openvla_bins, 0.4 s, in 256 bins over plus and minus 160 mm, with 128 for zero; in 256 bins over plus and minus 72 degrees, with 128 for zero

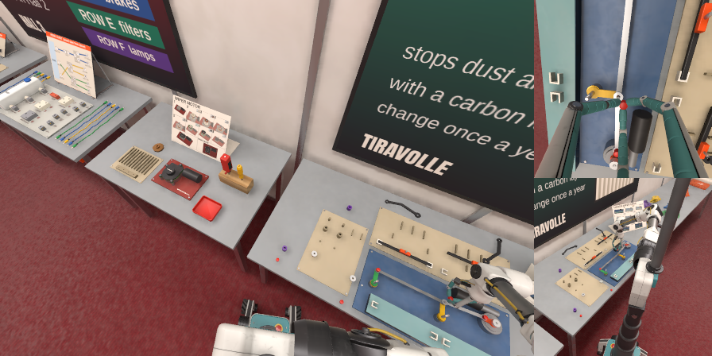R 764 500 987, -2 59 81, 78 -50 38, 11, tips 0 -11 199, 11 7 199, -10 6 199. Base. Camera 1180, -1 -55 -83

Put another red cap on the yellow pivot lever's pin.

129 128 127 128 128 128 0 128 128 128 128 128 128 128 128 128 128 128 128
